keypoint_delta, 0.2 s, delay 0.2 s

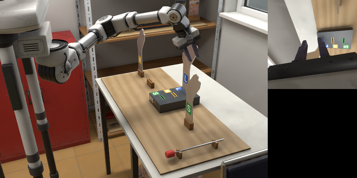R 257 502 1253, 39 92 10, -86 40 -31, 30. Base. Camera 827, -1 47 88, 100 3 0

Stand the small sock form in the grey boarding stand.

R485545500474511401467486398 B500500500
